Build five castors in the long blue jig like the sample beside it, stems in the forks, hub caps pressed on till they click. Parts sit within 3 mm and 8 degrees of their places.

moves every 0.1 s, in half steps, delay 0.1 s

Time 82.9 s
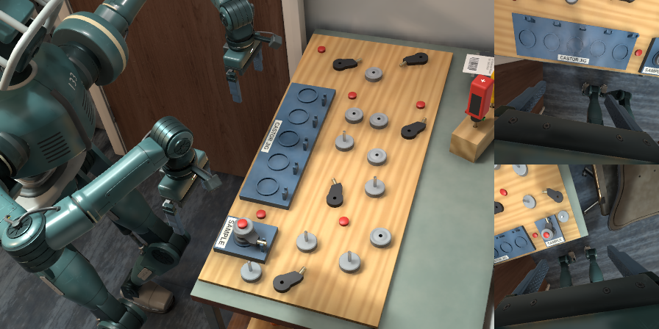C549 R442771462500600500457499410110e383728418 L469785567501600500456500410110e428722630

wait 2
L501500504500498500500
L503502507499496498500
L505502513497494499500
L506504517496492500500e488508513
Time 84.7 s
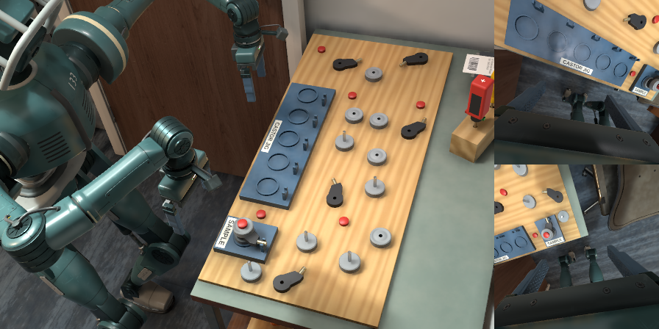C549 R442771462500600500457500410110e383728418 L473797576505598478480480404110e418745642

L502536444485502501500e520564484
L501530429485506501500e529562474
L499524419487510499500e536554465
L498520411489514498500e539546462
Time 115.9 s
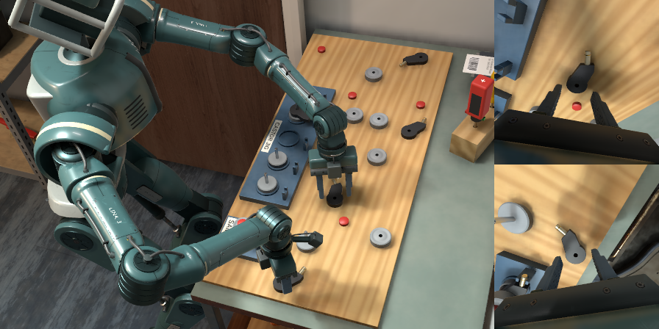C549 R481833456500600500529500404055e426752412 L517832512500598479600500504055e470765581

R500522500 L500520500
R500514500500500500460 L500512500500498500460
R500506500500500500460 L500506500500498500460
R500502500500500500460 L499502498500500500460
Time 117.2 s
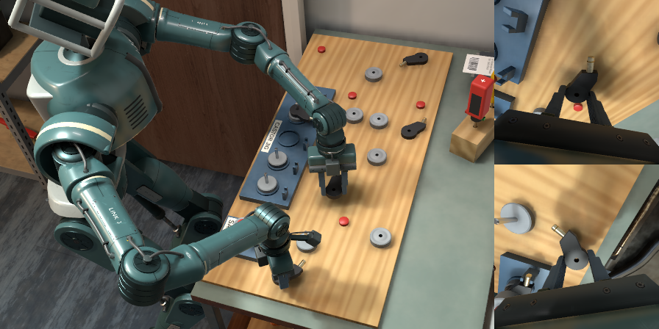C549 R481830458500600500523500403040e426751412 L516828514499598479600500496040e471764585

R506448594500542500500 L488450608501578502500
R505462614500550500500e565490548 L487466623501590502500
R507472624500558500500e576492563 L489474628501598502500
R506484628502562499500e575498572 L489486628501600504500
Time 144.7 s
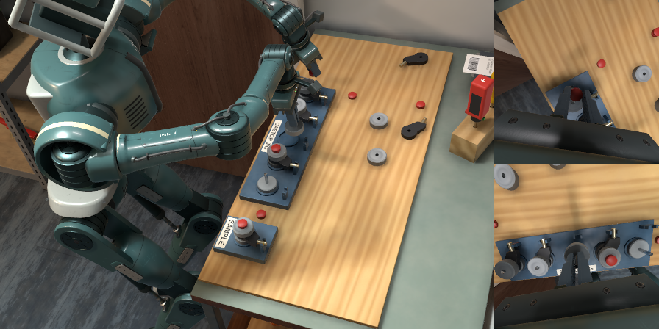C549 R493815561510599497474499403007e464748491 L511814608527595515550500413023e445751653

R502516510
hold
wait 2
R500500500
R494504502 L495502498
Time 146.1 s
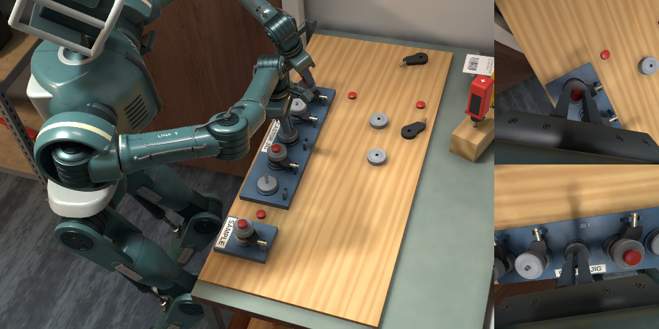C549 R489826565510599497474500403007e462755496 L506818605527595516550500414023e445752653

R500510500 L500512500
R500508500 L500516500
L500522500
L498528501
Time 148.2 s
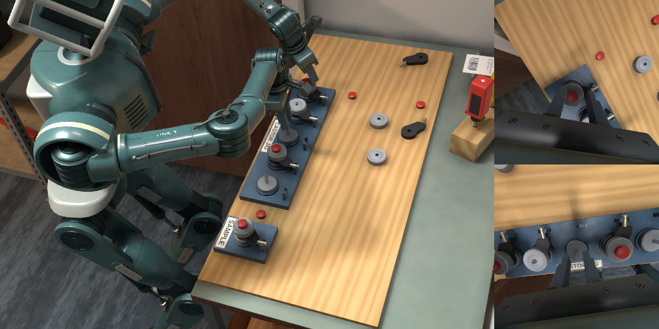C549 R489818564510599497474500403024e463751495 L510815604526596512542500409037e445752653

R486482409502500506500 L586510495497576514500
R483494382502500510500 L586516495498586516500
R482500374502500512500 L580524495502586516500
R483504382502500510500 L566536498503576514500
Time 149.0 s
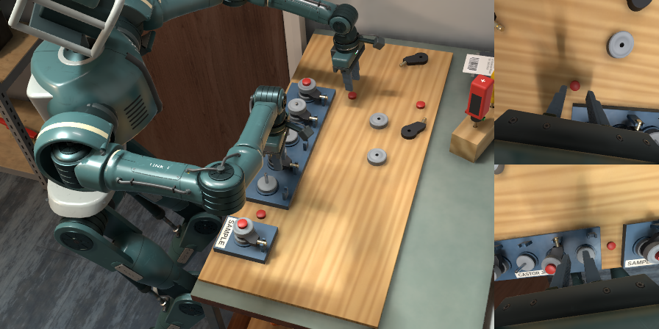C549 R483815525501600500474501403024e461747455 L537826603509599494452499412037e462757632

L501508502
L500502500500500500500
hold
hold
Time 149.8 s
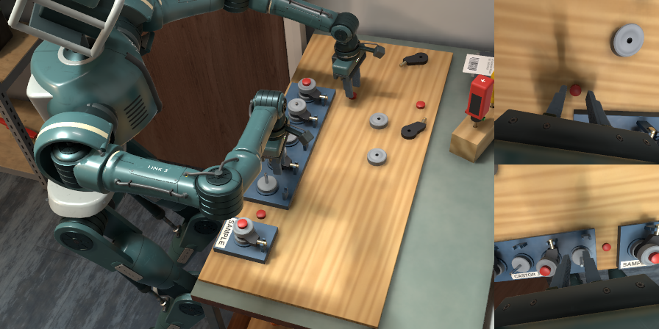C549 R483815523500600500474500403024e460747453 L537833604509599495450500413037e463760630

L500520500
L500512500500500500464
hold
hold
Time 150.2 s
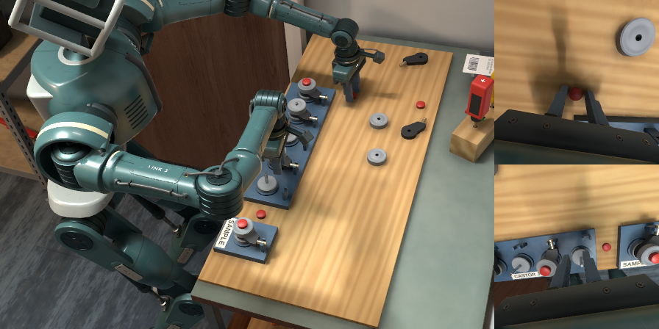C549 R483815523500600500474500403024e460747453 L537837604509599495450500413030e463763629

L500500500
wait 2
L500496500
L500478500e500482506
L497454497
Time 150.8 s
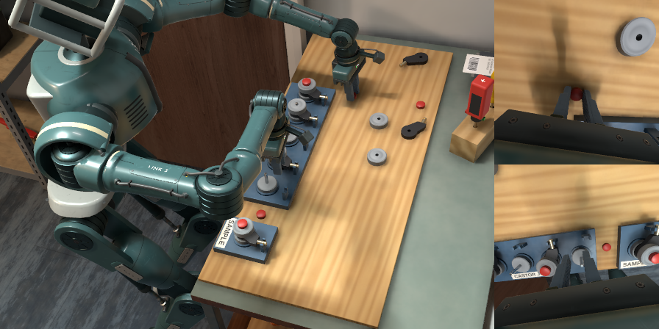C549 R483815523500600500474500403024e460747453 L537837604509599495450500413023e463763629

L482432488
L466422479
L446428465
L428444453
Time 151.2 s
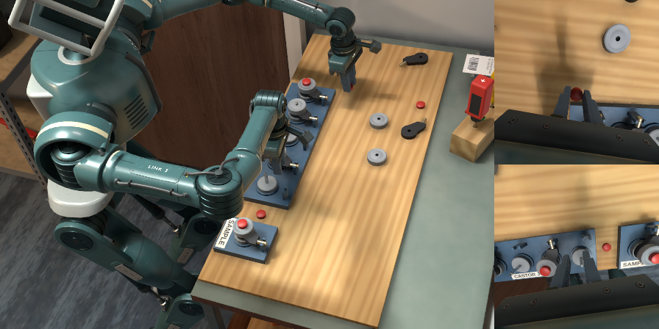C549 R483815523500600500474500403024e460747453 L533824601509599495450500413023e461756634

L413464441e479478534
L407476437e479482529
L412488444
L426496451
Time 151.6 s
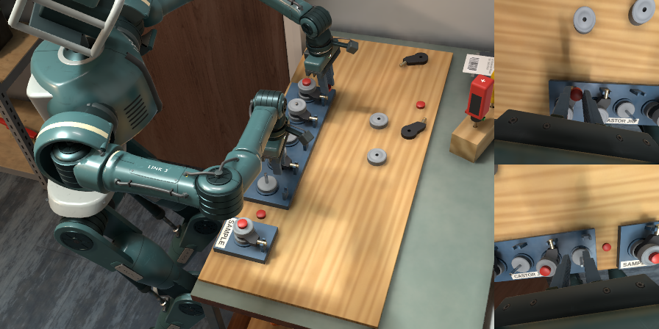C549 R483815523500600500474500403024e460747453 L516815590510599495450501414023e456751642

L445500463
L463502476
L480502488
hold
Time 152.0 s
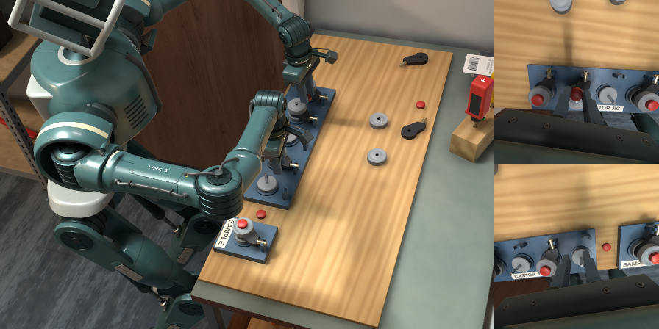C549 R483815523500600500474500403024e460747453 L504815582509599495450500413023e455751644

hold
hold
L489502504
L476506511
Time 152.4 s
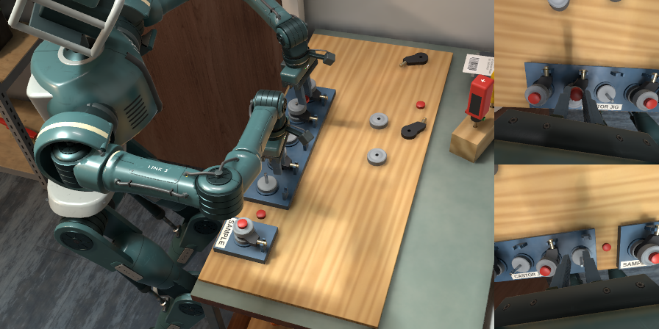C549 R483815523500600500474500403024e460747453 L503815581509599495450500414023e455751644

L473510515
L479512512
L486514508
L493514503
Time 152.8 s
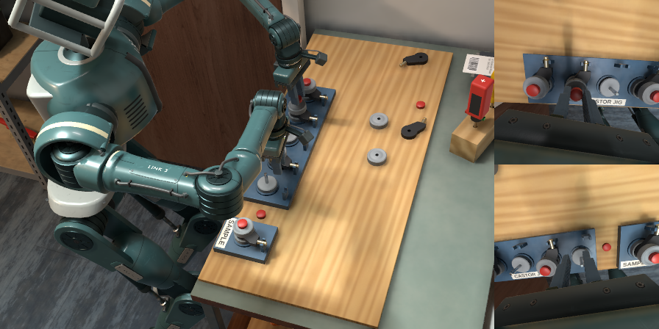C549 R483815523500600500474500403024e460747453 L498817584509599495450500414023e451752647

L498514501
L500512500
L500512500
L500514500
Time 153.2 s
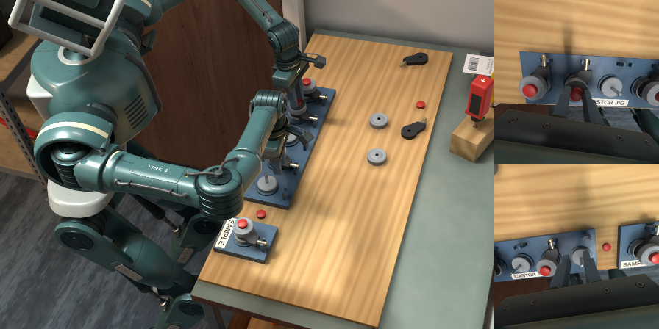C549 R483815523500600500474500403024e460747453 L498819584509599495450500413023e451753648

L500514500
L500518500
L500522500
L500526500
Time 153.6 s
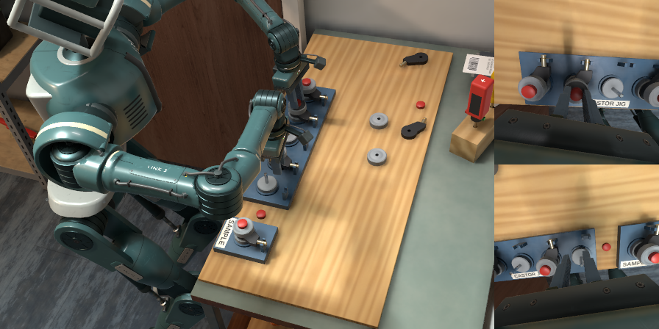C549 R483815523501600500474500403024e460747453 L498820584509599495450500413023e451753647

hold
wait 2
L498514501
L498504501
L498502501
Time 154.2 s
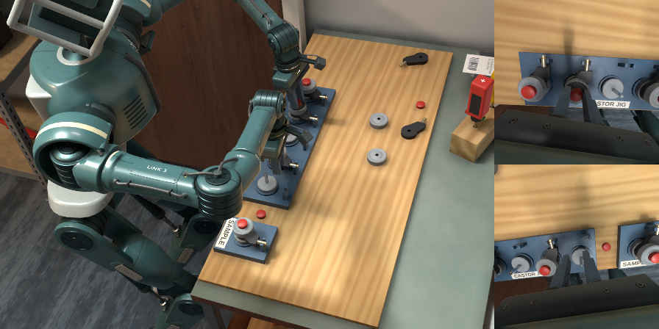C549 R483815523501600500474500403024e460747453 L498821584510599495450501413023e451754647

L498500501500500500514
hold
hold
hold
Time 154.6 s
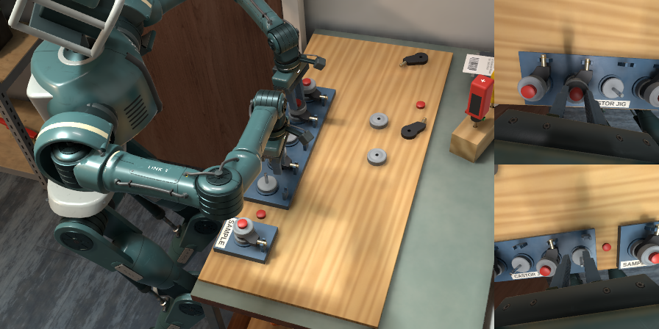C549 R483815523500600500474500403024e460747453 L498821584510599495450500413035e451754648

L502496499
L502478499e501484502
L503464507500498500518
L511470539500480500500
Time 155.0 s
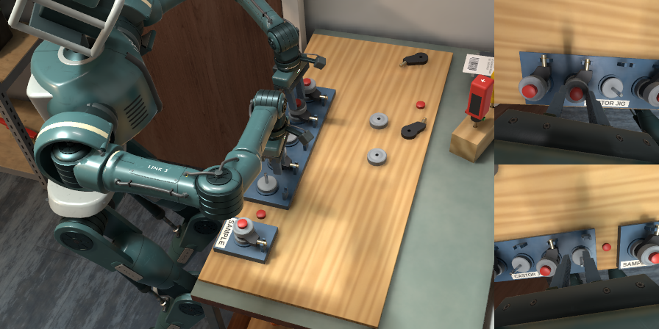C549 R483815523500600500474500403024e460747453 L498819584509599495450500413037e451752648

L522486573499460498500
L530496600498436494500
L532498612499418492500
L530500613501408491500
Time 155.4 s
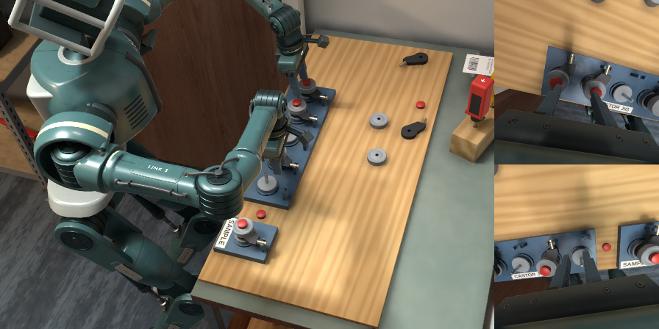C549 R483815523500600500474500403024e460747453 L502815597512599497475500403055e445750653

L528502607501406491500e468492523
R500500500 L528500605503406490500
L528498607505404492500
L527500610506406493500
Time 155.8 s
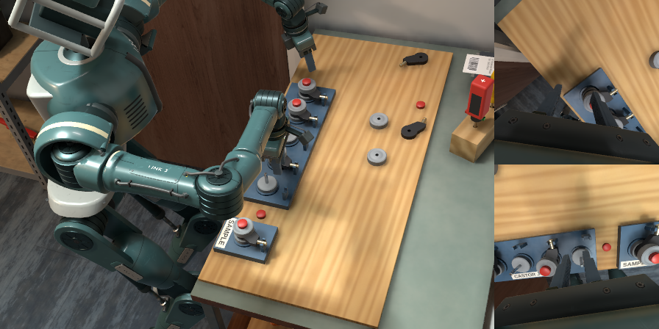C549 R483815523500600500474500403024e460747453 L508815620517598508541500409055e438749659

L527500610506410493500
L524500602507422495500
L522498590507438495500
L516500569506460498500e512492493
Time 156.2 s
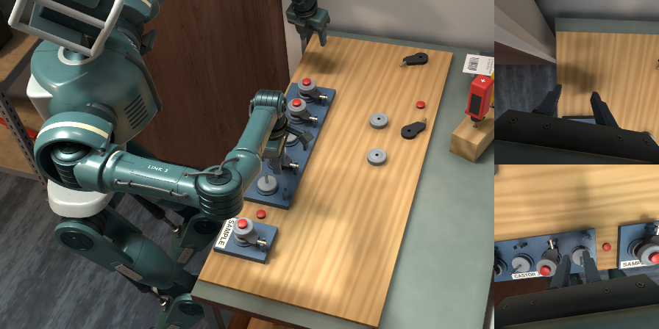C549 R483815523500600500474500403024e460747453 L513815643511597521588500452055e438750658

L509500546502478499500e505496496
L507498523e506496498
L503500507502498499500
L502500499
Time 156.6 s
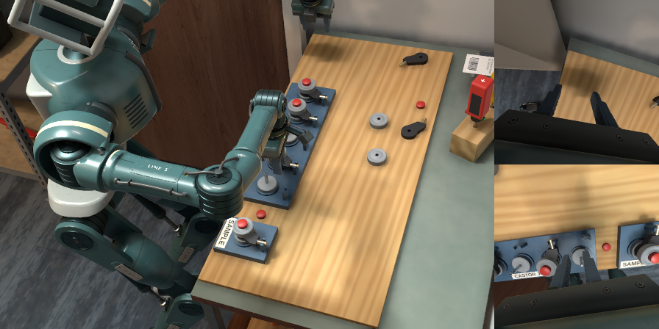C549 R483815523501600500474500403024e460747453 L515815654507597524596500471055e439749657

hold
B500500499
B500502490
B501507475
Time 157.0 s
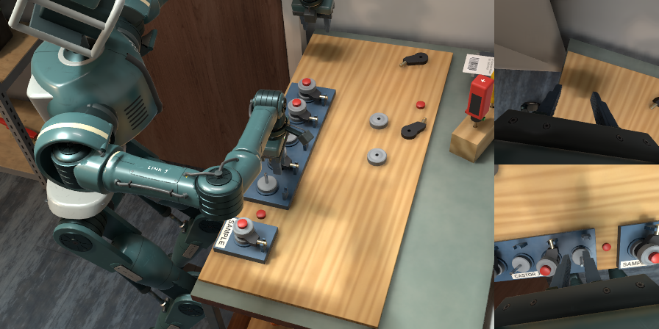C549 R483815523500600500474500403024e460747452 L515815654508597525596500471055e439749657

B503512458
B504516444
B505517435
B505518432
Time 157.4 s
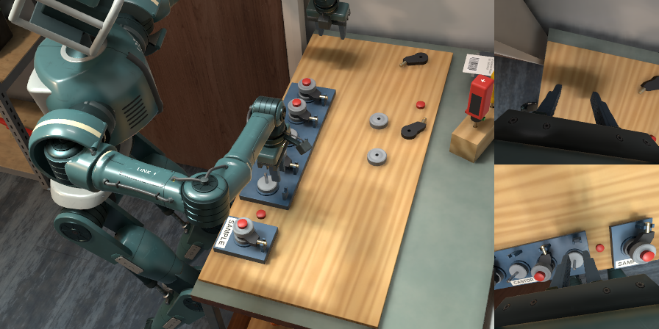C549 R482815516500600500464500407024e452747448 L528815643510597524592500460055e453749654

B504517435
B503515445
B503511459
B502507476
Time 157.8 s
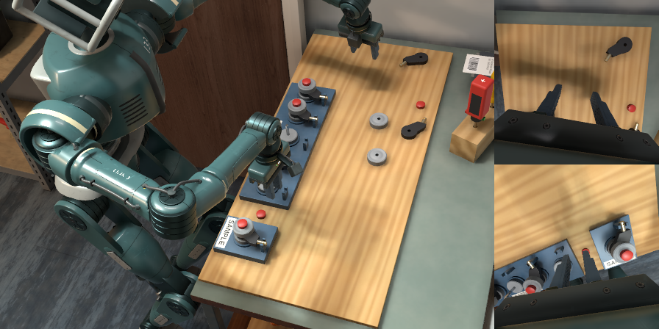C549 R479815504500600500447500415024e436747443 L548815620514597522583500444055e477749645

B500503488
B499504485
B499508470
B499513452
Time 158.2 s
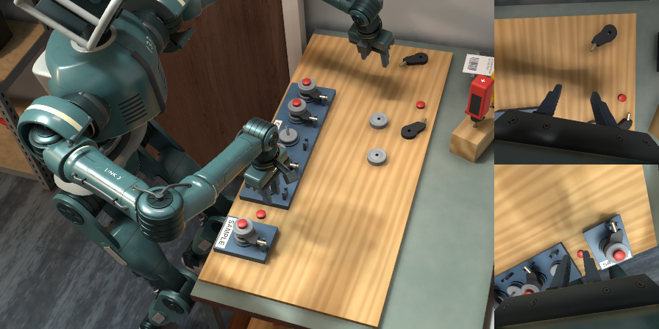C549 R477815501500600500442500418024e431747442 L553814612516597521580500439055e483749642

B499517439
B498519432
B498519432
B498518437
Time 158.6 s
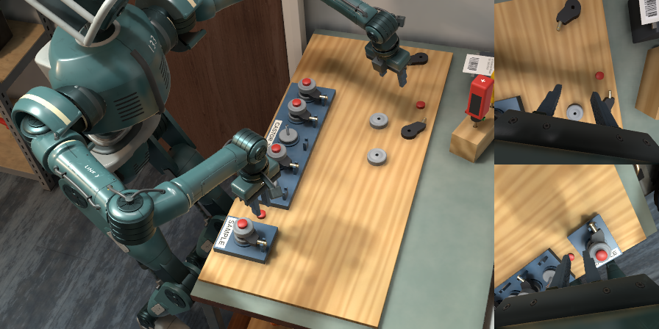C549 R471815492500600500430500429024e416747442 L564815590519597518568500427055e500749630

B499515448
B499510464
B500505482
hold
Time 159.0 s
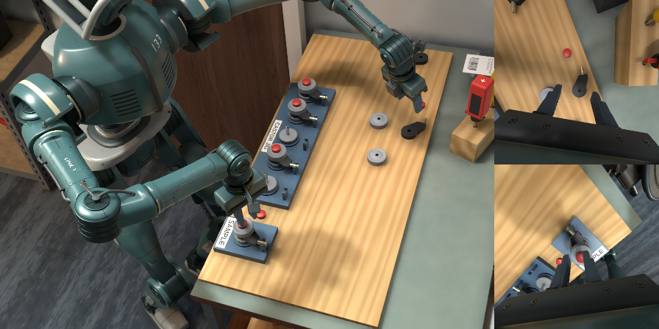C549 R463815486500600500420500441024e401747445 L570815567521597515556500417055e513749618

hold
hold
hold
hold
